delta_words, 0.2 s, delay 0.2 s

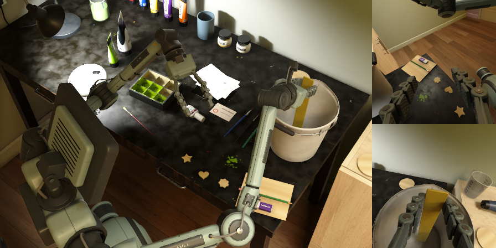R 331 988 969, 55 50 67, 77 0 -64, 33. L 5 1038 944, 39 50 -78, -90 0 -45, 65. Camera 1274, -2 76 64, 100 3 0

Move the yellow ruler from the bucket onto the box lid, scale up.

R left 1 up 52 near 7 tipaway 1 ccw 2 close 11
